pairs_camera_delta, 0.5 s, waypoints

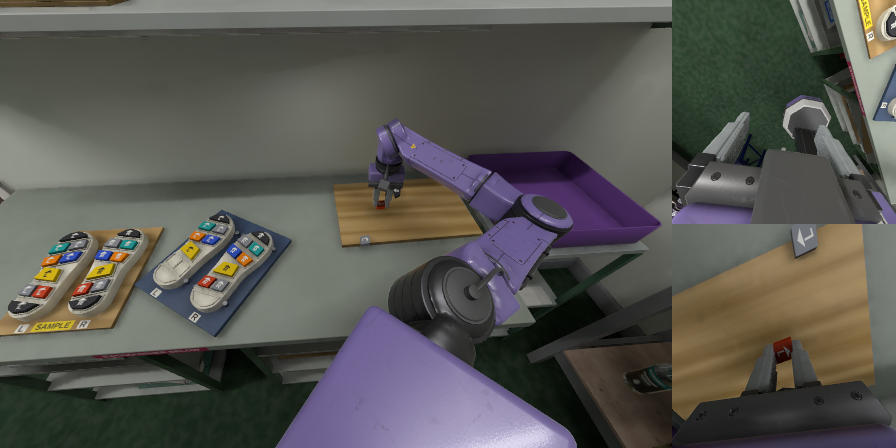R 138 -69 755, 0 67 75, -100 -5 5, 24. L -547 259 151, 0 67 75, 59 -60 54, 94. Base. Head -54 48. Camera 1416, 0 -67 -75

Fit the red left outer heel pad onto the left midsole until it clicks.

R: position x=-149 y=+24 z=-67 rotation rx=+0.1 ry=+23.5 rz=+26.2 grip=-24 | L: position x=+0 y=+0 z=+0 | base forward=+0 left=+0 turn_left=+0.0
